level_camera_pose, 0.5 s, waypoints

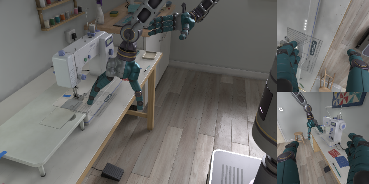R 164 463 1405, -68 12 -72, -73 -2 69, 202, tips 0 -119 232, 37 116 235, 0 116 235, -37 116 235. L -109 650 951, -23 97 0, 97 23 -1, 202, tips 0 120 232, 37 -117 234, 0 -117 234, -37 -117 234. Camera 1472, 0 53 85, 100 0 0
R541616601432512428427498569202t500500500i500500500m500500500r500500500 L473662488477597500597523499202t500500500i500500500m500500500r500500500

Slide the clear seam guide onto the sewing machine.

L472663478479598504596521482202i500500501m500501501r500502502
